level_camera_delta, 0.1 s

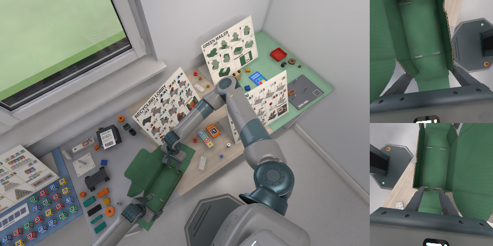R -155 1110 246, -12 96 -25, -84 3 54, 50. L -278 1170 35, 10 98 16, 83 0 -56, 115. Base. Camera 1197, -7 91 41, 100 8 0

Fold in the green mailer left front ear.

R501505500500500499501 L496503501501497500490 B500500500
